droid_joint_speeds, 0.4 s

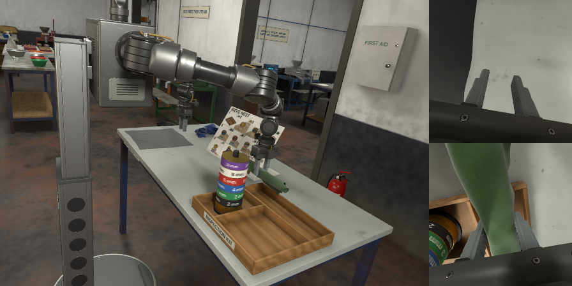R joints 83 23 -113 68 -64 3 43, 596 -254 126, -1 0 -100, 100 7 -1, 39. L joints 87 42 -118 107 -61 -10 -23, 459 308 142, 0 0 -100, 6 -100 0, 35. Torso joints 884. Base. Camera -175 -1183 654, 47 82 -34, 88 -45 12

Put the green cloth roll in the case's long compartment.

[0.00, 0.28, -0.04, -0.04, 0.07, 0.05, -0.31, 0.70, 0.00, 0.00, 0.00, 0.00, 0.00, 0.00, 0.00, 0.69, 0.000, 0.000, 0.000, 0.000]
